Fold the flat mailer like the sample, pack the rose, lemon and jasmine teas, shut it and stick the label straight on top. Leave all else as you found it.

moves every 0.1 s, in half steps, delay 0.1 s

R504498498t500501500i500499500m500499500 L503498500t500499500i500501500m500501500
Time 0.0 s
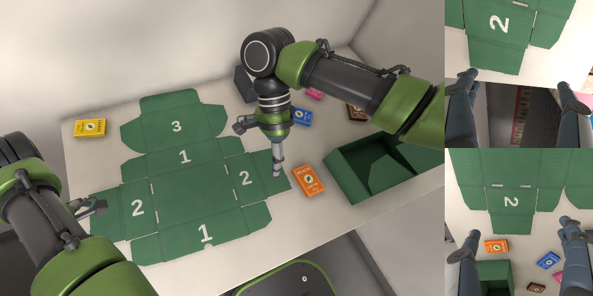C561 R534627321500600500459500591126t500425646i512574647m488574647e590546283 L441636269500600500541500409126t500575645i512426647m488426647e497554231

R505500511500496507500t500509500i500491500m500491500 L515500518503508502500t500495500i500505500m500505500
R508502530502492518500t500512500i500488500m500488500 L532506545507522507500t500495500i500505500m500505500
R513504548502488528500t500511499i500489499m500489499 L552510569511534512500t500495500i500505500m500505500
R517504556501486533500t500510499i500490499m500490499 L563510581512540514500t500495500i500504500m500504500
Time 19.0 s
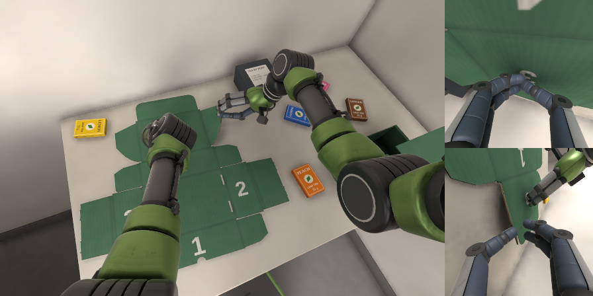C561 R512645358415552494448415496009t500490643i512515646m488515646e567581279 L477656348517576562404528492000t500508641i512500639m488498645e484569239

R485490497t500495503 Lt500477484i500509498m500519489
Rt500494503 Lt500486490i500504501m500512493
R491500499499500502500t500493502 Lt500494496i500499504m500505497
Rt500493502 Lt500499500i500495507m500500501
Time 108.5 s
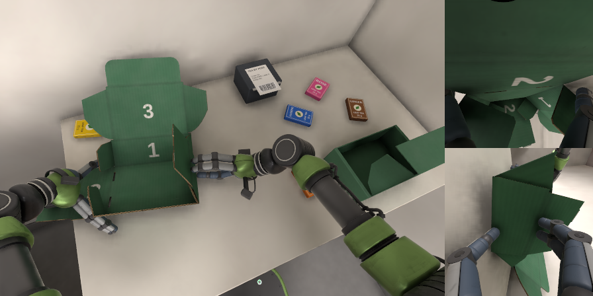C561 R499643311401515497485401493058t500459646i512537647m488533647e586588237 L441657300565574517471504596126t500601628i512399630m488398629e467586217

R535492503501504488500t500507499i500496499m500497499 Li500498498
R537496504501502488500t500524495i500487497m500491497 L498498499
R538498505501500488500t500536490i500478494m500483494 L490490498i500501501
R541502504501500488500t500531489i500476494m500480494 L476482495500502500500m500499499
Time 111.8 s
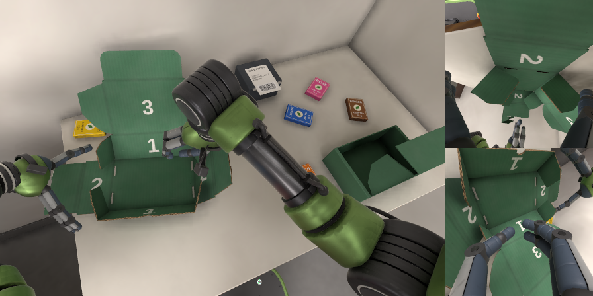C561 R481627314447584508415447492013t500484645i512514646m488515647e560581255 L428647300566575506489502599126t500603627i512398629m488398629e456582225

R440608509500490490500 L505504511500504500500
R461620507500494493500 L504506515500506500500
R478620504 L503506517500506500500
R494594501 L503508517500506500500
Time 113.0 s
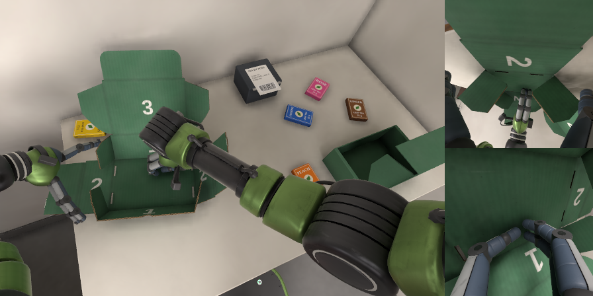C561 R471657317452588505413453487003t500494641i512514646m488515647e548574263 L430651306567574501496502600126t500603627i512398629m488398629e451578232

Rt500480508
Rt500478508
R501518496t500477508
Rt500475508 L498500503
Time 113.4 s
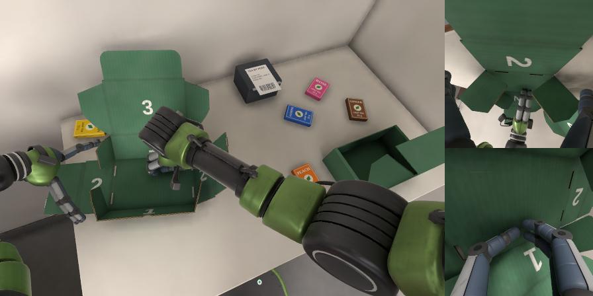C561 R470656317452588505413453487005t500493642i512514646m488515647e548574263 L429651306567574501496502600126t500603627i512398629m488398629e451578232

Rt500473508
Rt500472508
Rt500471508
Rt500470508
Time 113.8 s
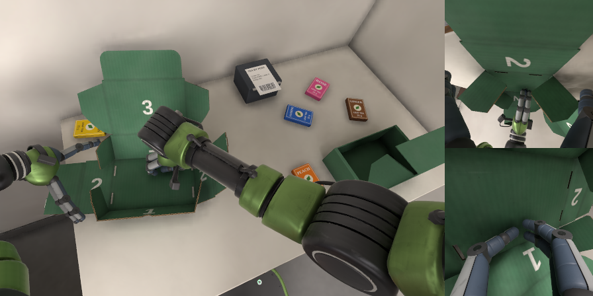C561 R470656317452588505413453487007t500491643i512514646m488515647e548574263 L429651306567574501496502600126t500603627i512398629m488398629e450578233

Rt500469508
Rt500468507
Rt500468507 L506510502
Rt500467506 L516528502
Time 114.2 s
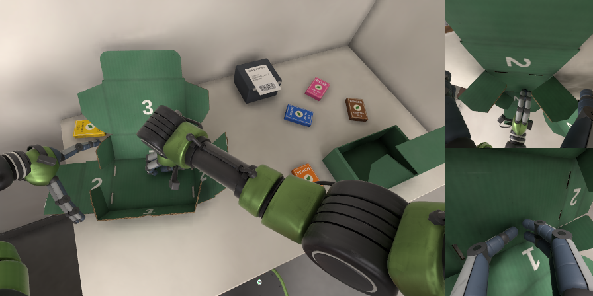C561 R470655317452588505413453487008t500489644i512514646m488515647e548574263 L429651306567574501496502600126t500603627i512398629m488398629e450578233

Rt500467506 L523540502
Rt500466506 L528540502502500501500
L527530504
Rt500466506 L528518502
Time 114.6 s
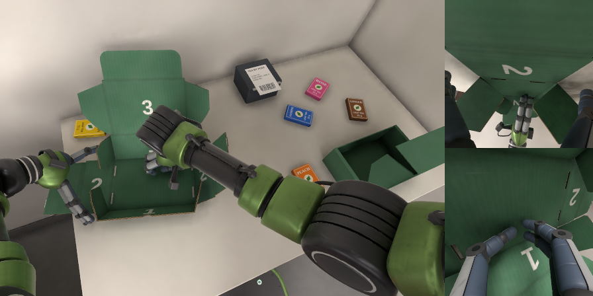C561 R470655317452588505413453487010t500488644i512514646m488515647e548574263 L433657306567574502496502600126t500603627i512398629m488398629e451578233

L524508505
Rt500466506 L522504503
L518502503
Rt500465506
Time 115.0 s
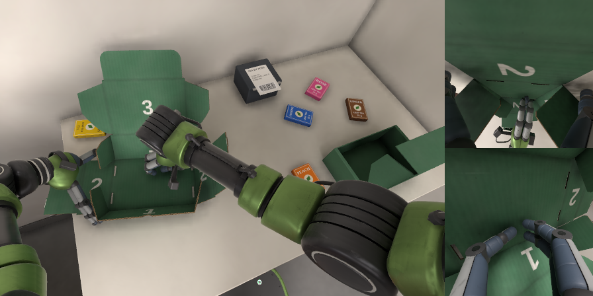C561 R469655317452588505413453487010t500488644i512514646m488515647e548574263 L437658307567575502496501600126t500603627i512398629m488398629e454579232

hold
L502500501
Rt500464505 L502500501
hold
Lt500495503i500505503m500505503
L503498502t500487509i500513508m500513508
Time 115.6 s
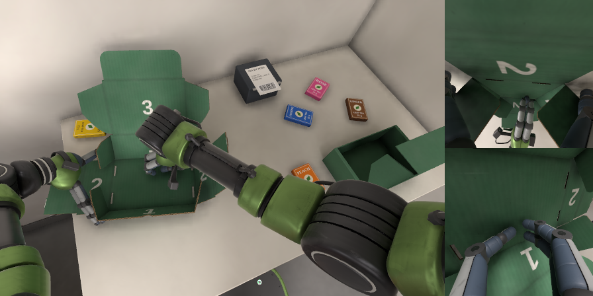C561 R469655317452588505413453487011t500487644i512514646m488515647e547574263 L438658307567575502496501600126t500601628i512399630m488400630e454579232

L506496502t500487509m500513508
L509494501t500488509i500511507m500498499
L512494501t500497502i500498499m500501500
L512494501t500492504i500504502m500510506
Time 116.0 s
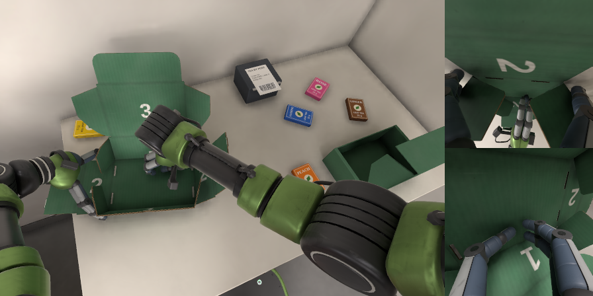C561 R469655317452588505413453487011t500486644i512514646m488515647e547574263 L437657307566575503495501600126t500592635i512411637m488403632e455580231

L512494501t500480509i500513506m500522512
Rt500466506 L510492500501502498500t500470512i500522509m500528513
Lt500473510i500519508
Rt500467506 L513498499t500471509i500520506m500530511
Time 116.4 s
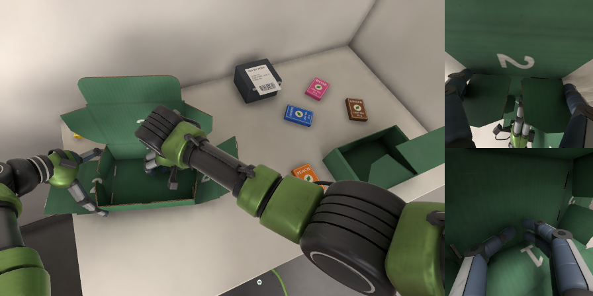C561 R469655317452588505413453487012t500486644i512514646m488515647e548574263 L437656307567574503495500600126t500579641i512426644m488414638e455580231

Lt500463511i500526509m500537514
Lt500472510i500520508m500530513
Lt500481508i500514506m500524511
Lt500488506i500508504m500520509
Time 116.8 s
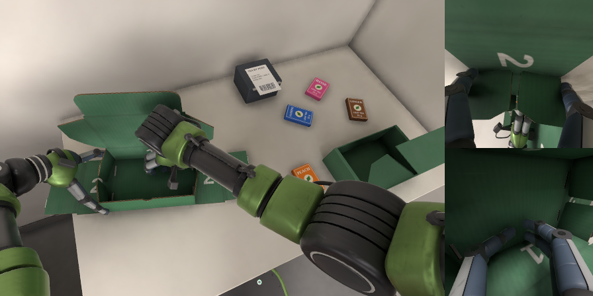C561 R469655317452588505413453487012t500486644i512514646m488515647e548574263 L437655307567574503495500600126t500578643i512427647m488416641e455580231

Rt500468506 L516504499t500490505i500506502m500518508
Lt500491504i500504501m500516507
Lt500491504i500502501m500515507
Lt500492503i500501500
Lm500514506
L513504499t500493503i500501500m500513506
Rt500469506 L510504500i500500501
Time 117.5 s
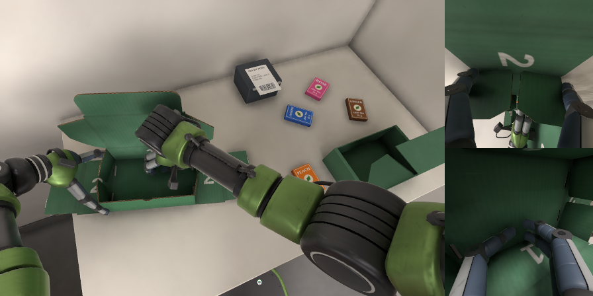C561 R469655317452588505413453487012t500486644i512514646m488515647e548574263 L437655307567574503496501600126t500580643i512427647m488416641e455580231

R505518496 L507504500
R495494497 L504504498i500501500m500512506
R491476496 L504504498502500501500i500500499
R495462497 L504504498
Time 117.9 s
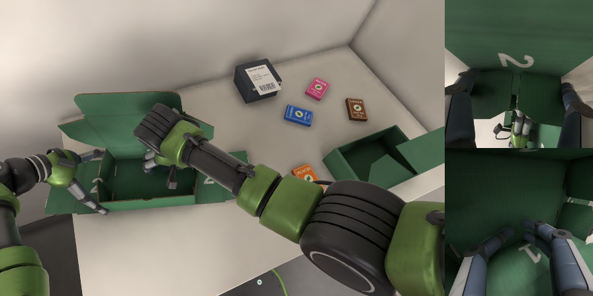C561 R468653316452588505413453487018t500479647i512514646m488515647e547574263 L437655307567574502496501600126t500580643i512427647m488416642e455580231

R502464497t500481502 Lt500494503
Rt500493501
Rt500516498 Li500501501
R503496500t500524496
